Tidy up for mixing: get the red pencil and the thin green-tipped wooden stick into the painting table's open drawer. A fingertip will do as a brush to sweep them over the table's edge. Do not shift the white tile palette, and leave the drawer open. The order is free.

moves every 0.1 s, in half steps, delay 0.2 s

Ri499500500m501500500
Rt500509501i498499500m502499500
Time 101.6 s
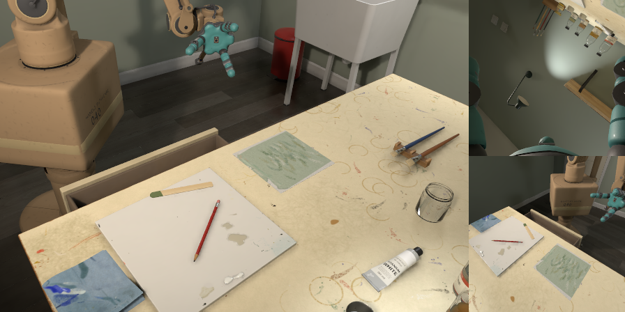C538 R494611512511507401599501511133t500420620i569540620m431540620e437529549

Rt500529505i488493504m512493504
Rt500537505i487492504m513492504
Rt500515505i487492503m513492503
Rt500518503i489494502m511494502
Rt500525498i491495500m509495500
Rt500531495i493496500m507496500
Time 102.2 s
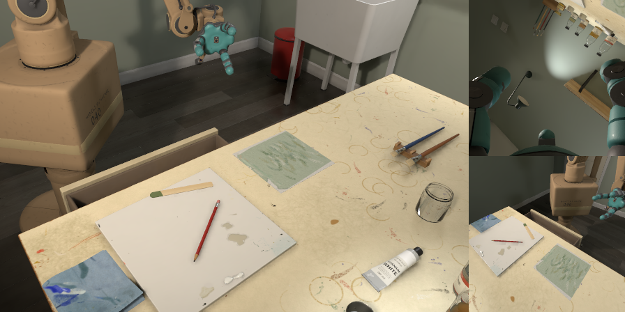C538 R494611512511507401599501511099t500449627i556532624m444532624e437529549

Rt500531491i494497499m506497499
Rt500527488i494497499m506497499
Rt500525485i495497498m505497498
Rt500523482i495497498m505497498
Rt500521481i495497498m505497498
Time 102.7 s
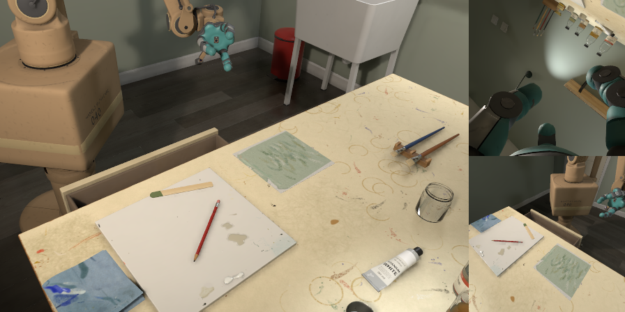C538 R494611512511507401599501511053t500494615i545526623m455526623e437529549

Rt500515484i496498498m504498498
R497500488504502496500t500509489
R493502471509506491500
R488504445516510482500
R483508423521516473500
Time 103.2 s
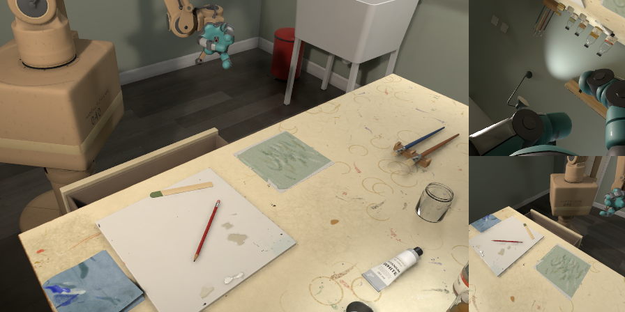C538 R494611510510509401600498509051t500516594i540523620m460523620e436527547

R479510406526520467500
R476510394532522464500
R473508388534522462500
R473510388532522462500
R473510388532522462500
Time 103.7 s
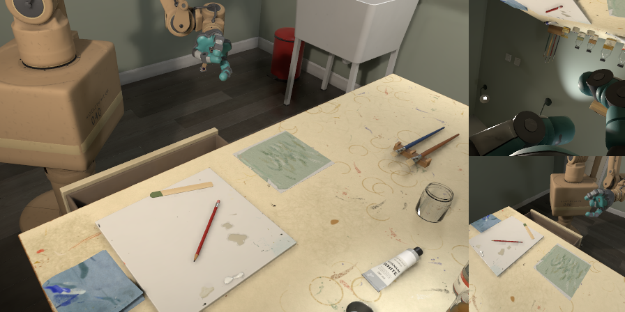C538 R489614487499530405595472490052t500517593i540523620m460523620e431519531

R476510390532522462500
R475510388534522462500
R475512388534520462500
R473514388532520462500
R474514390532522462500
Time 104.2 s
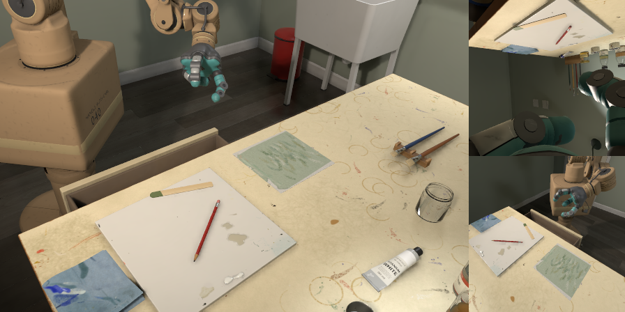C538 R482617457496558419576449459052t500517593i540523620m460523620e420511513

R475516388532522460500
R475518388532522460500
R476520394530520462500
R479520404528518467500
R483520421523514473500
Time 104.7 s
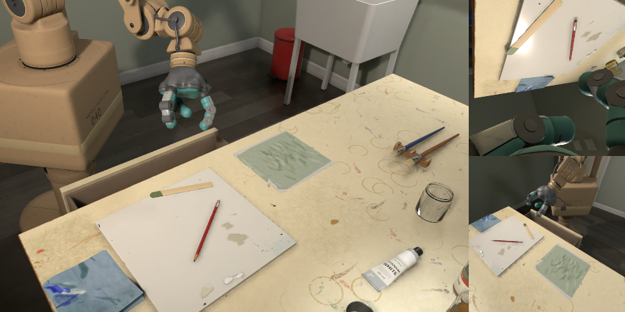C538 R475623425507581441541444428052t500517593i540523620m460523620e411509497

R488516445516510480500
R493510471509506489500
R497504490
hold
hold
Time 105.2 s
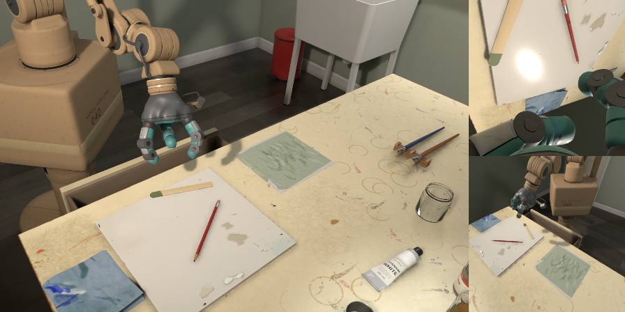C538 R472626413515586451526449418052t500517593i540523620m460523620e409511489

R500500500
R500510500e500510500
R500524500e500526500
R498540500e498540500
R498550500e502546498
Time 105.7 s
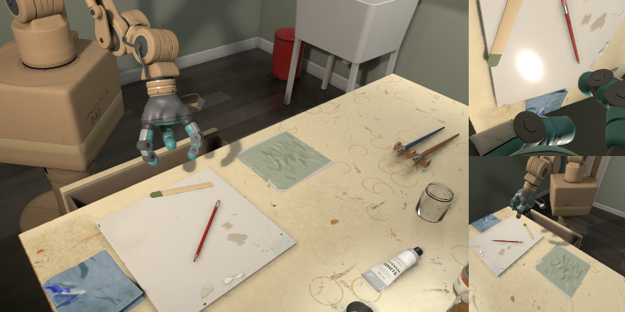C538 R472628413515586451526449418052t500517593i540523620m460523620e409514489

R500548500e504544496
R500540500e502540500
R500538500e498540500
R500540500e500540500
R500536500e500538500
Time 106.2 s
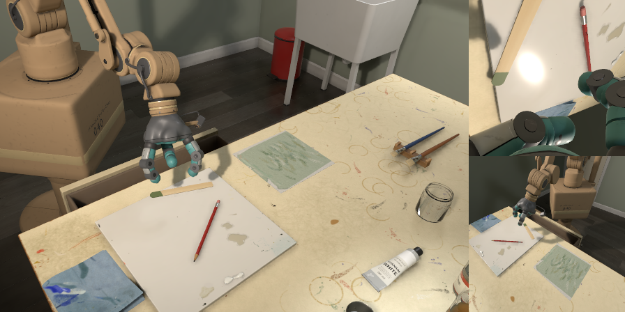C538 R472640413515586451526449418052t500517593i540523620m460523620e410526488

R500532500e496536504
R500524500e493532507
hold
hold
hold
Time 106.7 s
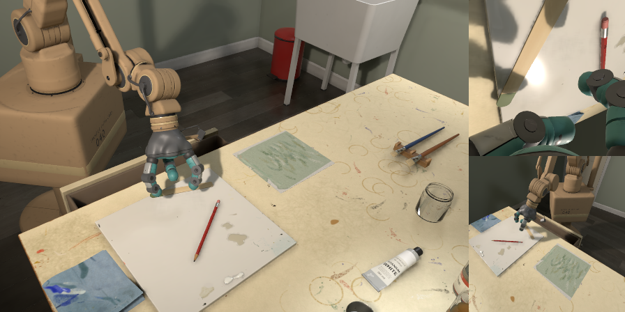C538 R472649412515586451526449418052t500517593i540523620m460523620e409534489

hold
hold
R506508513500500504500
R513518527499500508500
R515528526499498508500
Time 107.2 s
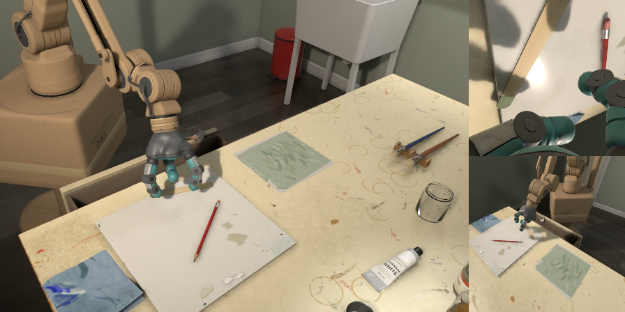C538 R472649413514586451526449418052t500517593i540523620m460523620e409534489

R510532517499498508500
R505528508
R502520504
hold
hold
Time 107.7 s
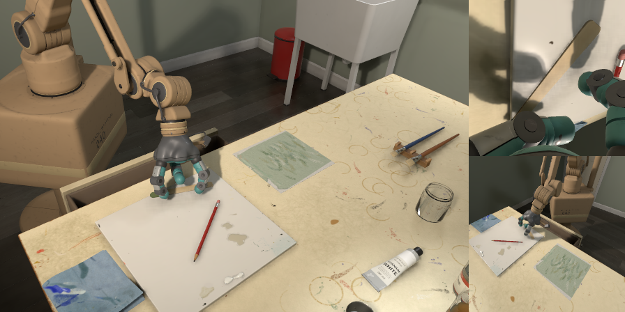C538 R475656417510586450530450419052t500517593i540523620m460523620e415538488

Ri498499499
hold
R498502500502500500500i497498499
R497504508504500496500
R494504519507502489500i496498500
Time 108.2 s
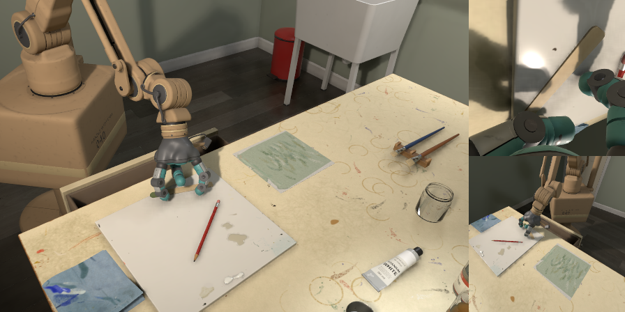C538 R475656418511586451530450419052t500517593i540523619m460523620e415538488

R493502525505506491500
R493500527504512498500i497498501
R495500529502524500500i500500501m501499499
R496502533502532500500i502501501
R500504532504530496500i503502500
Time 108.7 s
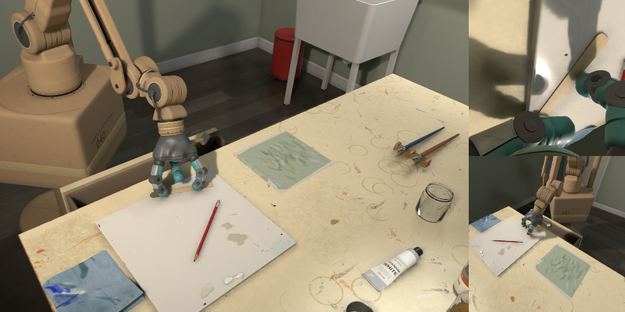C538 R473657423512587453521451415050t500517593i537522620m460523620e414536491

R502504532505524491500i504502500
R500504532503514494500i503502499
R498502534504506496500i501501499m500500501
R500502536i499500498
R500502534i497498499m499501502
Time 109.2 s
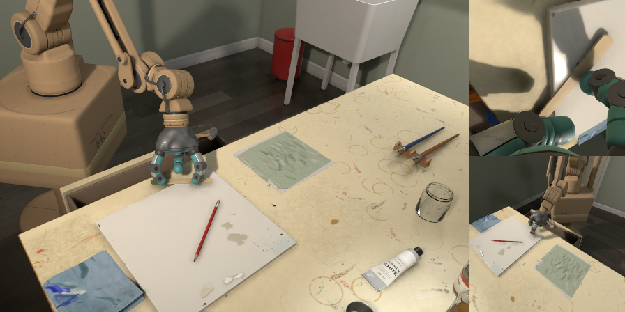C538 R473657431506588453500452412052t500517593i541524620m461523619e416535494

R498502534502500502500i496498500m500500501
R498502534502498504500i498499501m500500499
R498504532503492508500i498499502m501500499
R497508528503484512500i496498502
R496506521501476508500i498499501
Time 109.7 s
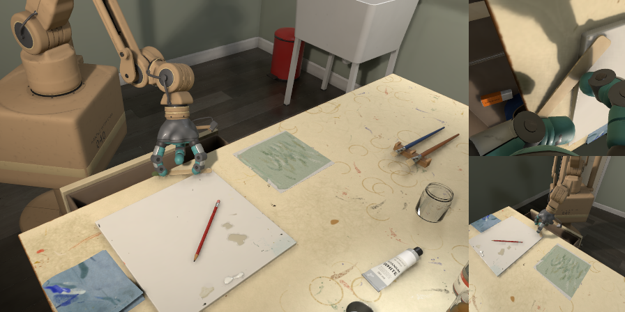C538 R473658441506589454501454411052t500517593i540523619m461523620e416534498

R495506511500468504500i496498500
R494506505502464504500
R492504503502464504500i497498499
R494504503500462502500
R492504505500464502500
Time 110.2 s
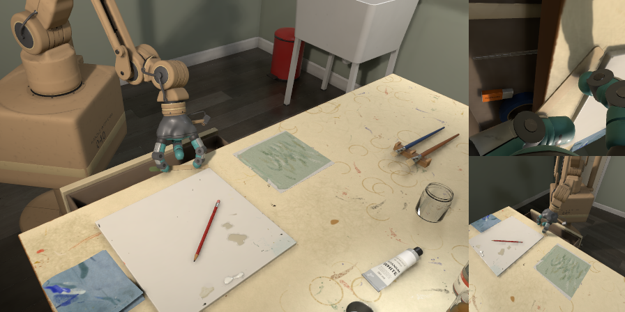C538 R471658445515589457529455416051t500517593i539523620m461523620e414532498

R485502514502468504500
R480502522502474504500i499499500
R477492529504484502500i501500500
R479484529504494500500i502501501
R488474517
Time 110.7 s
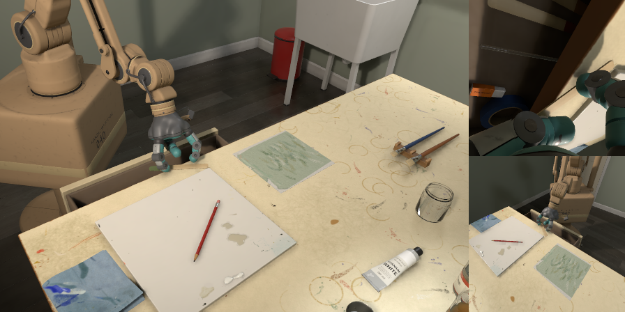C538 R468658449525590463549456425050t500517593i538522619m460523620e409530499

R498468502i501501500
R502476496
hold
hold
hold
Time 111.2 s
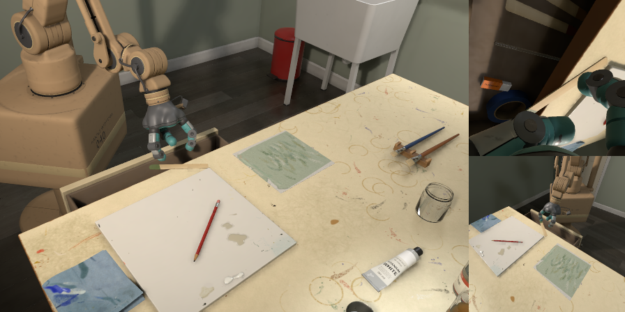C538 R466652451525590465550457425051t500517593i539523620m460523620e404526503

R505498487498518500500
R511496475498534502500
R516498466496546504500
R516504464497552506500
R511518475497548506500
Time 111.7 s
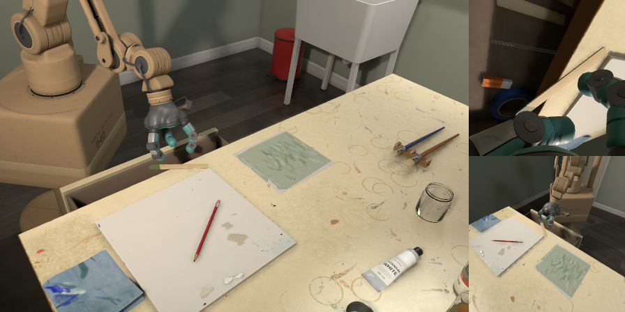C538 R468652448518590460537456418051t500517593i539523619m460523620e407528502

R506528485496540504500
R503528494498524502500
R500522498
R498512500
hold
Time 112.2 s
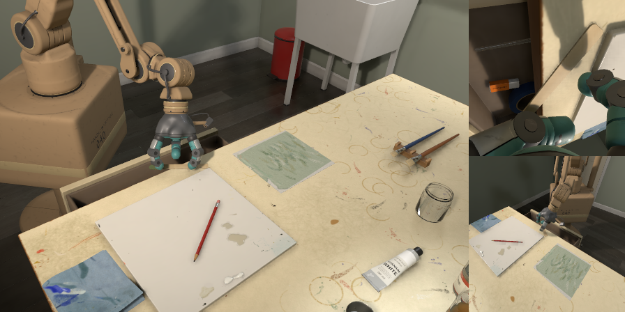C538 R470657443500589455510455411051t500517593i539523619m460523620e416534498

R500502500500500502500i499500501
Ri499499501
Ri498499501
R500502502i498499501
R499504510501498494500i498499501
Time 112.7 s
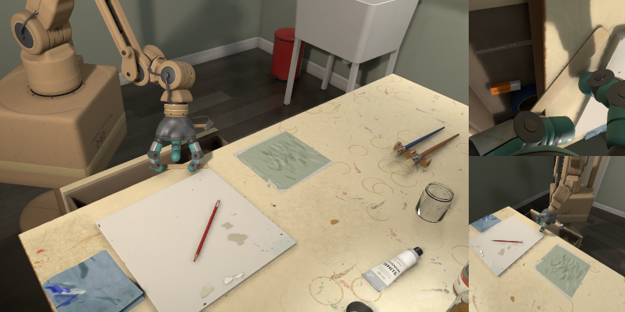C538 R470658443500589455509455411051t500517593i540523620m460523620e416534498

R498506518503496490500
R495504527503488492500i497498500
R491502531504480498500i496498499
R488502534502472502500i496497498
R484500536502468502500i496498497
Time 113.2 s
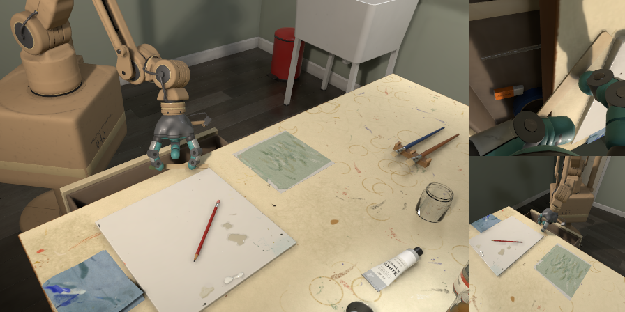C538 R469658447508589456511455411051t500517593i540523621m460523620e414532500

R484492534502472502500i497498497
R485480526500480502500i499499498
R493470513500488500500i502501501
R500468502i503502502
R502478498
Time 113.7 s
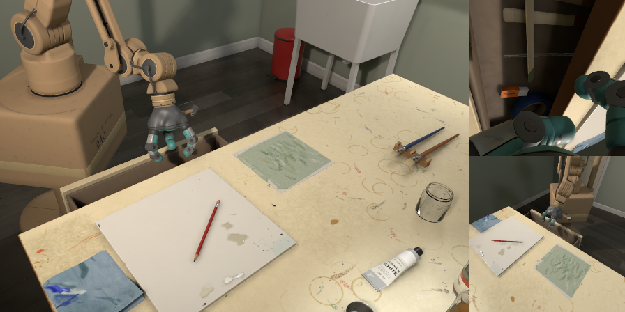C538 R466655455517590459531456416049t500517593i536521618m461523620e408528504

hold
hold
hold
R504494485500494500500
R512488466498486500500
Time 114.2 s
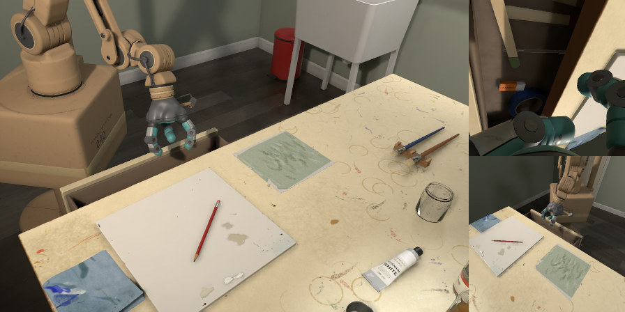C538 R466652455517590459531456416051t500517593i539522619m461523620e406526505

R522486443498478498500
R528484424498472496500
R534484408495466494500
R537486401495462494500
R541492397495460494500
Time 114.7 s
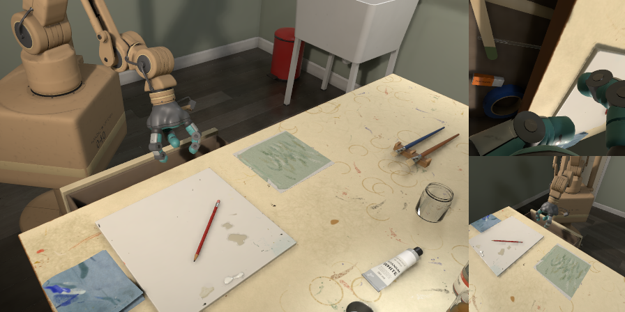C538 R472649439527589462548454425051t500517593i539522619m460523620e404527499

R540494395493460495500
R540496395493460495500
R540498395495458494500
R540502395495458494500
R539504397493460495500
